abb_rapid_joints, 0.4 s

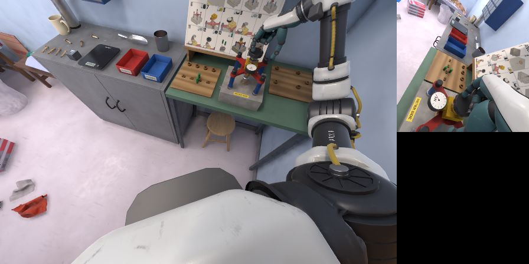R joints 46 53 97 77 -103 -21, 502 -419 1064, 0 1 -100, 77 63 1, 42, tips 15 7 125, 16 84 125, 6 43 74, -10 40 66, -22 39 60. Torso joints 304. Base. Camera 87 -26 1384, 44 -15 -89, -30 -95 2
MoveAbsJ [46.2,52.8,97.4,77.2,-102.7,-21.1], vmax, fine, tool0;
g_MoveTo 41.9;
Set_thumb [15.1,6.8,124.6];
Set_index [15.7,84.2,125.5];
Set_middle [6.2,43.3,74.3];
Set_ring [-10.0,40.4,66.3];
Set_little [-21.7,38.9,59.6];
Set_torso [304.2];
Set_base [0.0,0.0,0.0];

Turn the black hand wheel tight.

MoveAbsJ [51.8,49.2,88.6,72.1,-105.6,-27.7], vmax, fine, tool0;
g_MoveTo 43.9;
Set_thumb [15.1,6.5,124.6];
Set_index [15.4,87.8,125.4];
Set_middle [6.2,43.3,74.4];
Set_ring [-10.1,40.7,65.8];
Set_little [-21.4,38.9,59.6];
Set_base [-0.2,0.0,0.0];
